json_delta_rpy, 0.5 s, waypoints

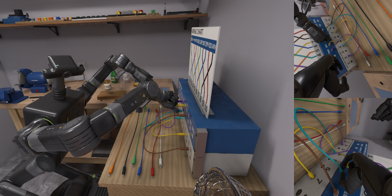R 698 -18 139, 79 -8 -61, -2 99 -16, 0, tips 16 35 106, 22 56 109, 7 45 63, -11 43 55, -22 42 50. L 542 229 195, 56 61 -56, -55 78 30, 12, tips 17 -28 106, 17 -66 108, 7 -44 74, -10 -40 66, -21 -39 60. Base. Camera 612 -694 513, -9 91 -41, 100 8 -4

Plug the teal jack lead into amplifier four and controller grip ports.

{"right": {"position": {"x": -1.4, "y": -2.9, "z": -0.4}, "rotation": {"roll": 0.0, "pitch": -0.4, "yaw": -0.3}, "thumb": {"thumb_x": 0.8, "thumb_y": 6.0, "thumb_z": -3.0}, "index": {"index_x": -2.1, "index_y": -5.9, "index_z": -4.1}, "middle": {"middle_x": 0.0, "middle_y": -0.9, "middle_z": -0.2}, "ring": {"ring_x": -0.2, "ring_y": 0.2, "ring_z": -0.2}, "little": {"little_x": 0.6, "little_y": -0.1, "little_z": 0.0}}, "left": {"position": {"x": 0.3, "y": -0.2, "z": 0.1}, "grip": 0.13, "thumb": {"thumb_x": 0.2, "thumb_y": 0.8, "thumb_z": -0.3}, "index": {"index_x": 0.2, "index_y": 0.2, "index_z": -0.2}, "middle": {"middle_x": 0.0, "middle_y": -0.1, "middle_z": 0.2}, "ring": {"ring_x": 0.0, "ring_y": -0.1, "ring_z": 0.0}, "little": {"little_x": 0.4, "little_y": 0.1, "little_z": 0.3}}, "base": {"forward": 0.0, "left": -0.1, "turn_left": 0.0}}
